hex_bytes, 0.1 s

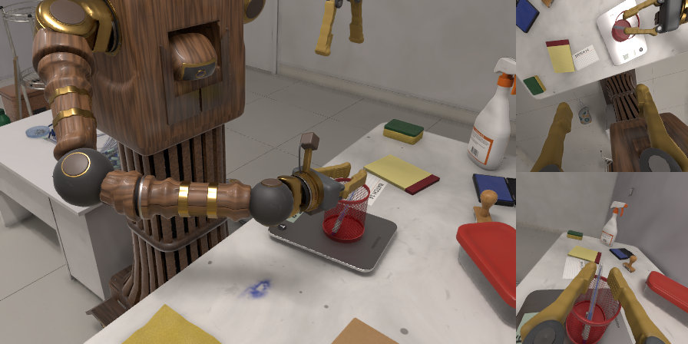R 174 445 727, 73 16 66, 67 0 -74, 20. L 160 246 892, 0 100 0, -68 0 -73, 100. Camera 591, 0 52 86, 100 0 0

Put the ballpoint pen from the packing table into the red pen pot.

8CD803783800800800CCF800800800800800800000
